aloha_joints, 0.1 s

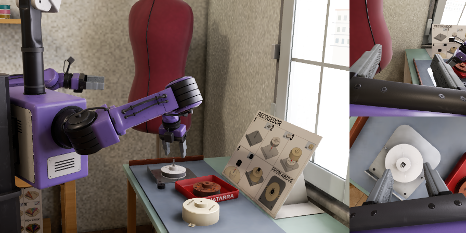R joints 116 33 58 100 78 65 25, 570 -101 810, 31 13 -94, 36 -93 -1, 58. L joints 79 105 110 132 -36 -14 134, 499 281 1044, 81 -59 -7, -59 -80 -12, 94. Torso joints 591. Base. Camera -565 -1204 1313, 70 68 -22, 70 -71 2
[1.375, 1.837, 1.923, 2.309, -0.622, -0.243, 2.345, 1.00, 2.025, 0.575, 1.021, 1.737, 1.369, 1.131, 0.434, 0.62, 0.591, 0.000, 0.000, 0.000]

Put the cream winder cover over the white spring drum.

[1.373, 1.837, 1.925, 2.310, -0.624, -0.243, 2.348, 1.00, 2.153, 0.760, 0.951, 1.927, 1.319, 1.219, 0.551, 0.62, 0.591, 0.000, 0.000, 0.000]
